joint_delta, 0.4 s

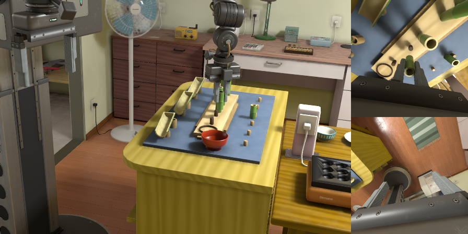R joints -37 138 39 118 -63 27 155, 453 -358 367, 0 0 -100, 0 -100 0, 110. L joints 90 51 -115 102 -65 -5 101, 478 383 106, 0 0 -100, 63 77 0, 21. Torso joints 779. Base. Camera 1111 -947 629, -48 79 -38, 85 53 3

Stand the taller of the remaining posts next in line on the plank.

R495498499503503493502500 L484533499521511484441479 T505 B500500500
